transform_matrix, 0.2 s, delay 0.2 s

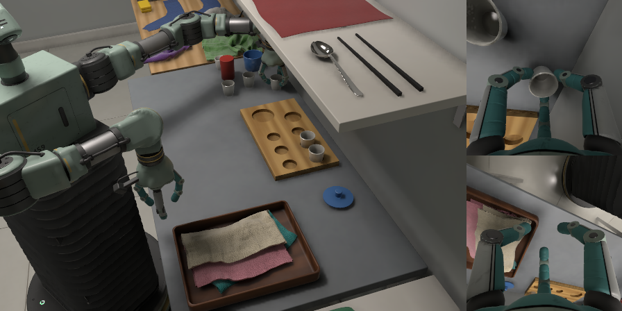R 461 60 114, 0 0 -100, -76 64 0, 50, tips 0 -33 147, 29 16 146, -29 17 146. L 272 795 38, -4 17 -99, -25 95 17, 38, tips 0 26 146, 25 -14 147, -24 -13 147. Base. Camera 1114 -369 899, -52 55 -65, 76 64 -6
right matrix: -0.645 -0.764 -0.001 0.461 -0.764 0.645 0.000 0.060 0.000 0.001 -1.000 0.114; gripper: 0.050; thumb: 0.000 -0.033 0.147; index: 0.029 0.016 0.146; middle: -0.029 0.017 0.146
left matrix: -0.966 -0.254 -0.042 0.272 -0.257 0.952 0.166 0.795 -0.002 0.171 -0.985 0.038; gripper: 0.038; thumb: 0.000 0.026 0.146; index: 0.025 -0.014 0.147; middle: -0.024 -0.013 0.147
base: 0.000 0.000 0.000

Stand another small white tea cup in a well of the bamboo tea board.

right matrix: -0.645 -0.764 -0.002 0.461 -0.764 0.645 0.000 0.060 0.001 0.002 -1.000 0.114; gripper: 0.051; thumb: 0.000 -0.033 0.146; index: 0.028 0.016 0.146
left matrix: -0.966 -0.254 -0.041 0.273 -0.257 0.952 0.166 0.795 -0.003 0.171 -0.985 0.061; gripper: 0.023; thumb: 0.000 0.021 0.144; index: 0.017 -0.011 0.144; middle: -0.016 -0.010 0.144
